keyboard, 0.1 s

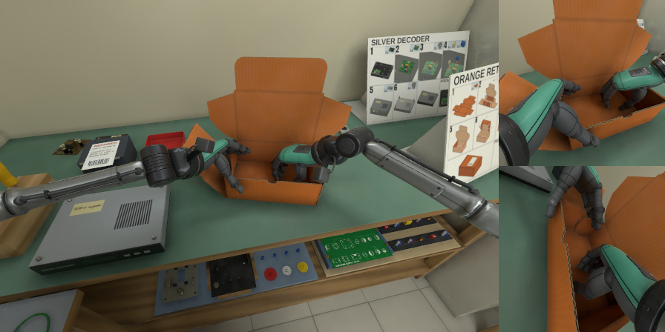R 92 435 406, -10 99 8, -79 -13 59, 28, tips 15 26 124, 21 69 125, 4 68 125, -12 69 121, -28 71 109. L -23 381 399, 65 75 7, -11 19 -97, 96, tips 16 15 121, 21 -107 124, 4 -109 124, -13 -110 120, -29 -109 99. Base. Head 7 34. Camera 455, -1 68 73, 100 2 0

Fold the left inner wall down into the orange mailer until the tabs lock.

R> thumb -1 -1 1 L> a4 r17 s2 i1 e1 j1 x9 thumb 0 -3 1 index 0 4 0 middle 0 4 0 ring 0 2 0 little 0 3 1
